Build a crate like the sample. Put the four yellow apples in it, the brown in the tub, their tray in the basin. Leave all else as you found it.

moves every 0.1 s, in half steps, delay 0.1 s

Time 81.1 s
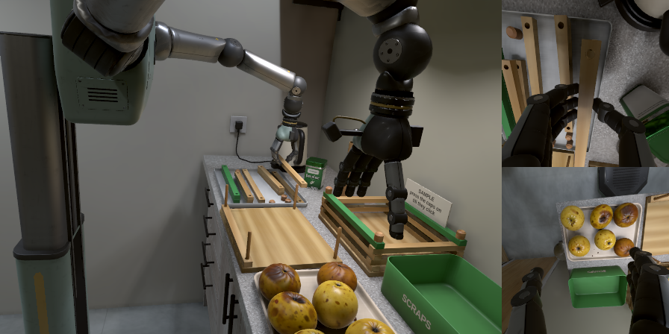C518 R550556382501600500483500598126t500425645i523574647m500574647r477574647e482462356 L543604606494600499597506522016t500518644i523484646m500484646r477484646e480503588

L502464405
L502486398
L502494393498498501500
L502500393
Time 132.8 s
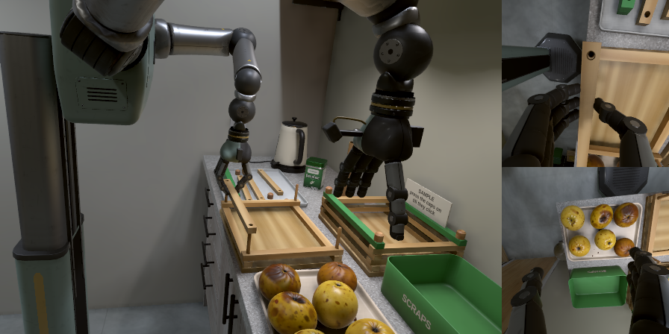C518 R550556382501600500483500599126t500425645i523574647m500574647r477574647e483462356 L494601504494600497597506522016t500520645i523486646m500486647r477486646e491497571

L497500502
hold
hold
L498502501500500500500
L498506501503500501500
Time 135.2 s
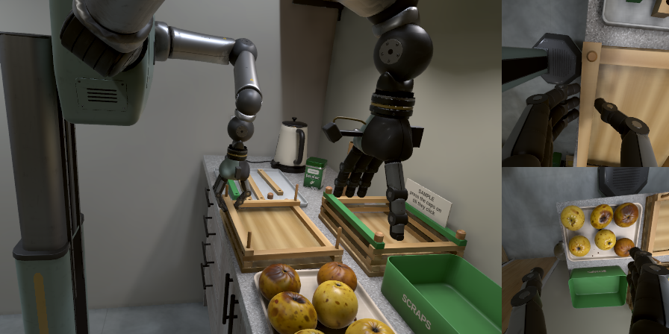C518 R550556382501600500483500598126t500425645i523574647m500574647r477574647e483462356 L494613504494600498597507522022t500523645i523483646m500483647r477484647e492504568

L502410536t500504500m500494500
L507430565500502500500t500499500
L510460591e449462572
L510484604
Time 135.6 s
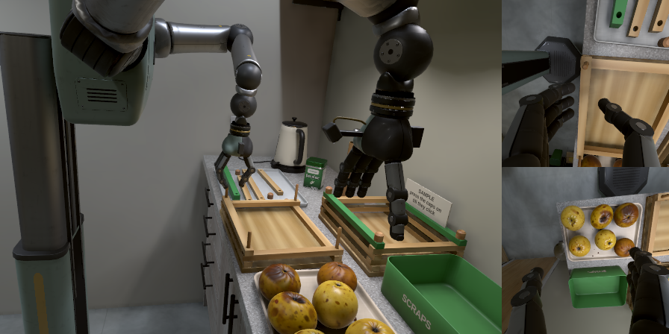C518 R550556382501600501483500598126t500425645i523574647m500574647r477574647e483462356 L495596512494600498597506521036t500529645i523476646m500475647r477476647e487493578

L515496609
L516502610
L515502609
L515502609e440498552
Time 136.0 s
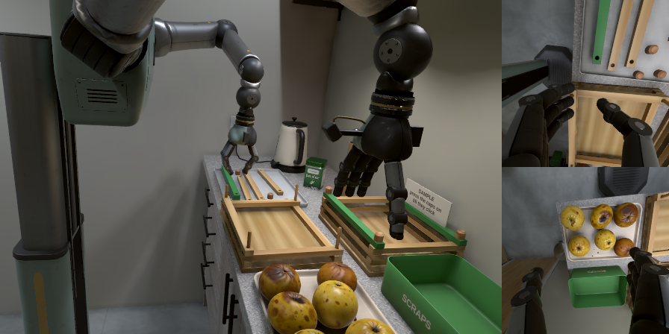C518 R550556382501600500483500598126t500425645i523574647m500574647r477574647e483463356 L498594535494600498598507521035t500527645i523475646m500475647r477475647e473490595

L514502607502502499500e444494543
L513502610e445498537
L514502607e450502533
L515502609e460502522
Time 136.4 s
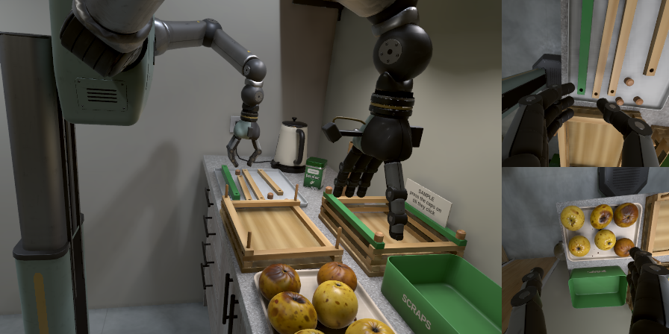C518 R550556382501600500483500599126t500425645i523574647m500574647r477574647e483462356 L502595559494600498598506520034t500527645i523475646m500475647r477475647e459490606

L515502609
L516510606
L514520602500502500500
L513540593
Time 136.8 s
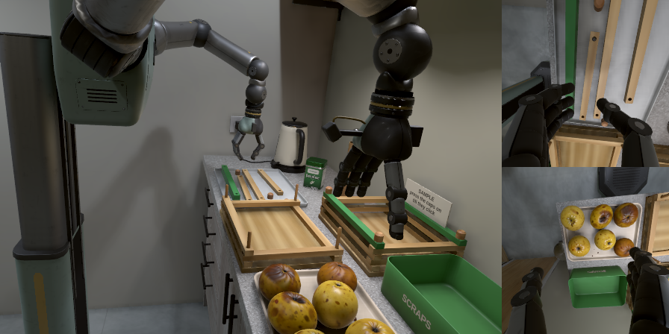C518 R550556382501600500483500598126t500425645i523574647m500574647r477574647e483463356 L505596580494600498598507520034t500527645i523475646m500475647r477475647e450491611

L511558585e505538502
L509566573e512544498
L508568564e518546495
L507564549e519542489
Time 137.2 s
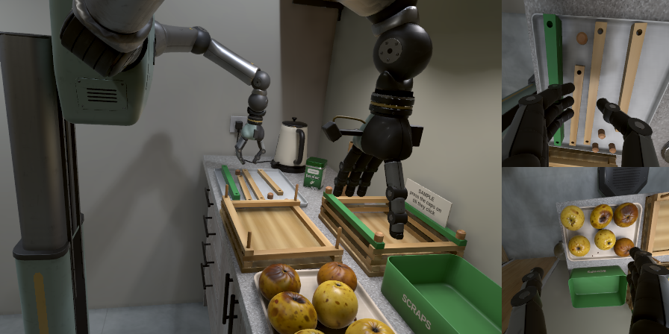C518 R550556382501600500483500599126t500425645i523574647m500574647r477574647e483462356 L508608602493600498598507519034t500527645i523475646m500475647r477475647e450498611

L504556537
L501538522
L499520510
L497508504
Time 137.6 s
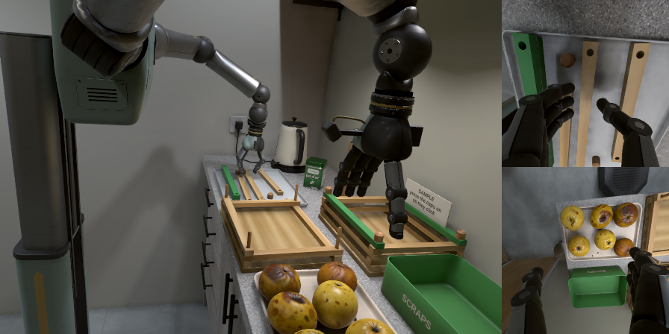C518 R550556382501600500483500598126t500425645i523574647m500574647r477574647e483462356 L509620611493600498598507519034t500527645i523475646m500475647r477475647e453505610

hold
hold
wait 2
L499498498
L498496497
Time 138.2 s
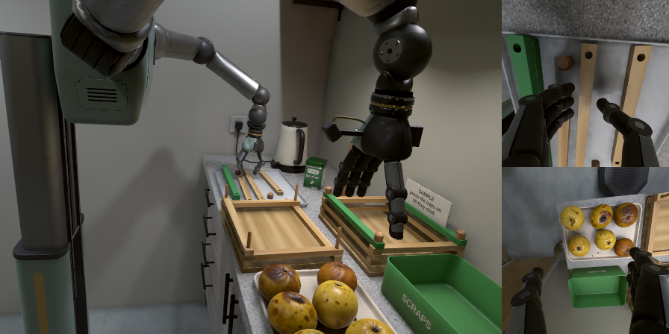C518 R550556382501600500483500598126t500425645i523574647m500574647r477574647e483462356 L509621611493600499598507519034t500527645i523475646m500475647r477475647e453506610

L498496497
hold
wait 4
L497504499t500496500i500503500m500505499r500504500
L496510500503500501500t500495500i500505500m500506499r500506500
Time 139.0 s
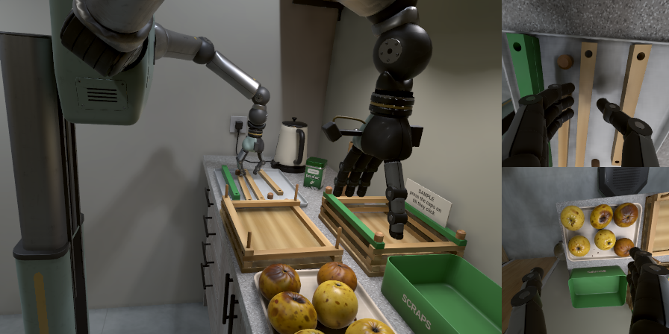C518 R550556382501600500483500598126t500425645i523574647m500574647r477574647e483462356 L510621611493600499598507519034t500527645i523475646m500475647r477475647e453506610

L497510499t500495500
L500506500t500499500i500501500m500501500r500501500
L498506501t500493498i500503499m500503499r500504499
L497506499t500499500i500501500m500501500r500501500
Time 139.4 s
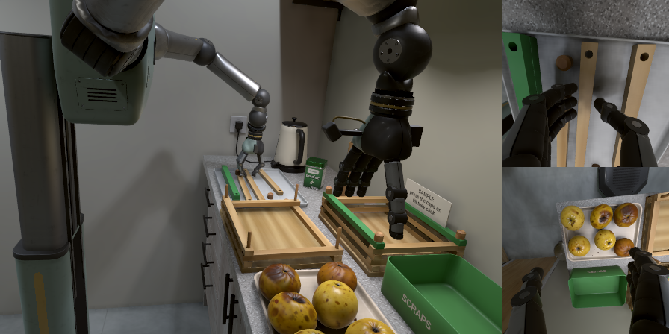C518 R550556382501600500483500598126t500425645i523574647m500574647r477574647e483462356 L509623611493600500598507519025t500523645i523479646m500480646r477480647e454507609

L497504499t500496499i500502500r500503499
L497502499t500492497i500504499m500504499r500505498
Lt500487495i500507498m500507498r500508497
Lt500501501i500500501m500500501r500499500
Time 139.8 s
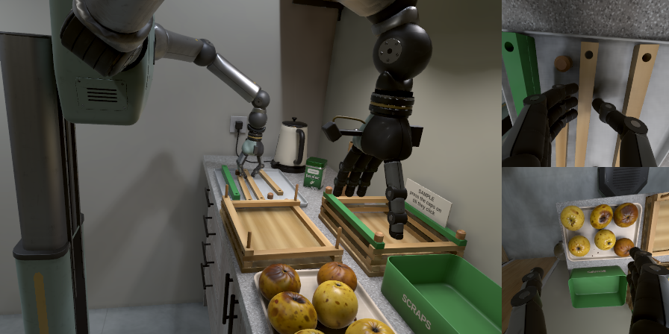C518 R550556382501600500483500598126t500425645i523574647m500574647r477574647e483462356 L509624611493600500598507519020t500519644i523481646m500481646r477482646e455508609

Lt500503502i500499501m500499501r500498501
Lt500504502
Lt500506501i500498500m500497500r500496501
L496500500499500498500t500506501i500496500m500496500r500496500
Lt500504500m500495500
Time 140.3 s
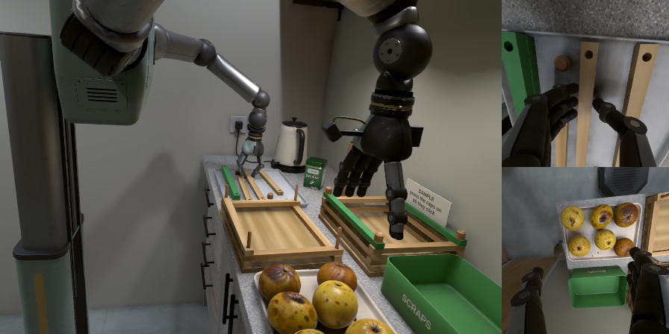C518 R550556382501600500483500599126t500425645i523574647m500574647r477574647e483462356 L509624611493600500598507519022t500521645i523481647m500481647r477481647e455508609

L493500499m500495500
Li500499500
L495498498
hold
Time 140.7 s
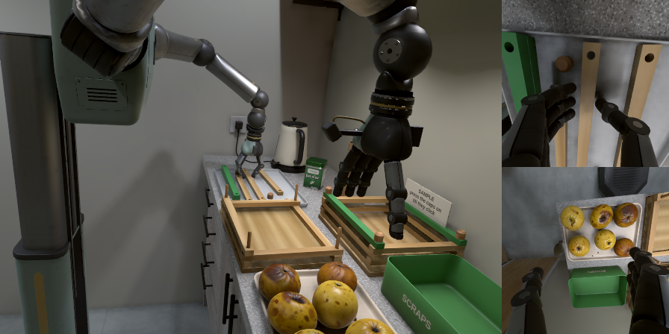C518 R550556382501600500483500598126t500425645i523574647m500574647r477574647e483462356 L509625611494600499598506519030t500524645i523477647m500477646r477478646e454508609

Lm500500501
L497498499m500501500
Lm500502500
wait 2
L498500501t500498500i500501500
L500502500498500501500t500499500m500501500r500501500
L500502500
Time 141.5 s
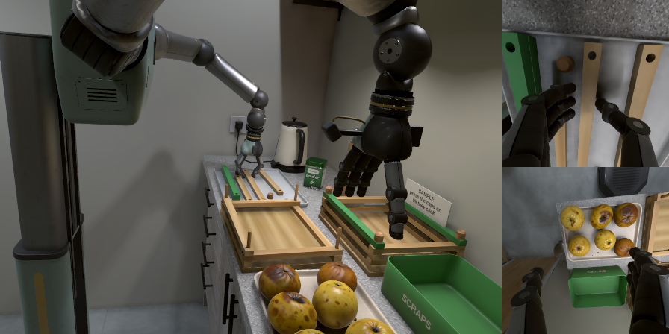C518 R550556382501600500483500598126t500425645i523574647m500574647r477574647e483462356 L508625611494600499598506519030t500525645i523477647m500477647r477477647e453508609

L500504500m500501500
L499504498
L499502498
L499502498
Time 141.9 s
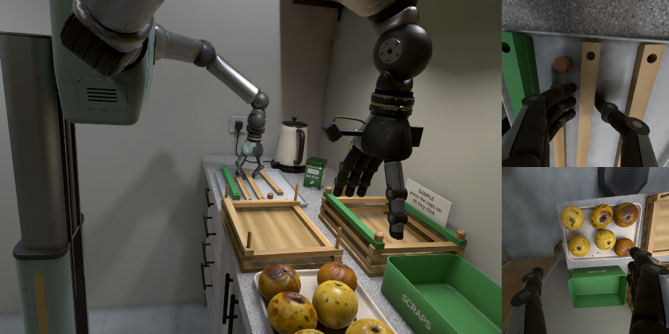C518 R550556382501600500483500598126t500425645i523574647m500574647r477574647e483462356 L509626611493600499598507519028t500524645i523478647m500478647r477478646e454508609

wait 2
L497502499t500498500i500502500m500502500r500501500
L497502499501500502500t500495500i500505500m500505500r500505500
L496504497i500505500
Lt500495500i500505500m500505500r500505500
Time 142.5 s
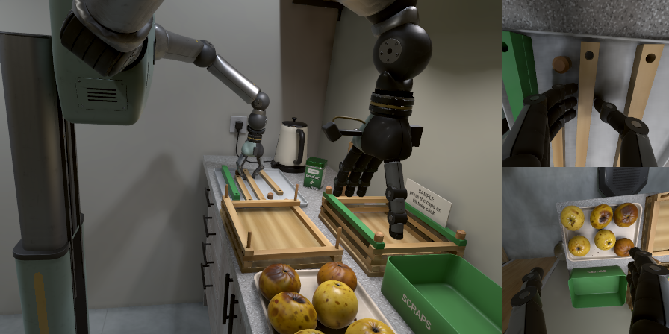C518 R550556382501600500483500598126t500425645i523574647m500574647r477574647e483462356 L509626611493600499598507519025t500522645i523480647m500480647r477479646e455509608

L495504498500500500500t500495500i500506500m500505500r500505500
Lt500499500i500506500m500505500r500505500
L492504498t500495498i500503499m500502499r500502499
Lt500485494i500507497m500507497r500506497
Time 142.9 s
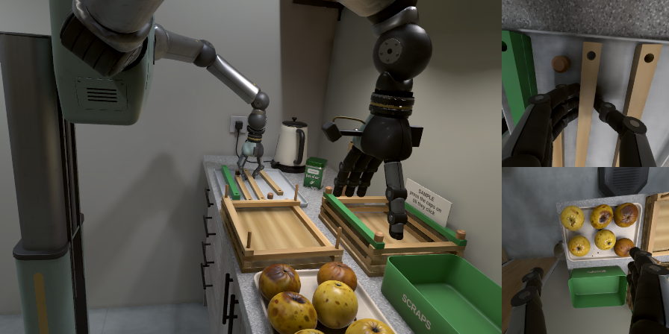C518 R550556382501600500483500598126t500425645i523574647m500574647r477574647e483462356 L510626611494600500598506520019t500521645i523485647m500484647r477484647e455508609

L495502498t500474488i500510495m500510495r500510495
L496484497t500473487i500512495m500512495r500512495
L495462496
L499430494i500513495m500513495
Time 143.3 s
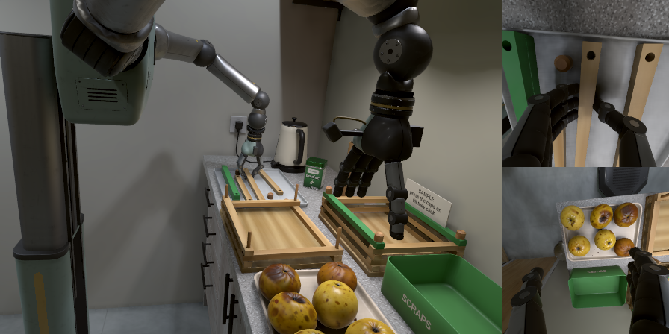C518 R550556382501600500483500599126t500425645i523574647m500574647r477574647e483462356 L509625611493600499598507520016t500519644i523485647m500485646r477484646e454508609

L501408490
L506398478r500513495
L512406464
L524424441e523464487
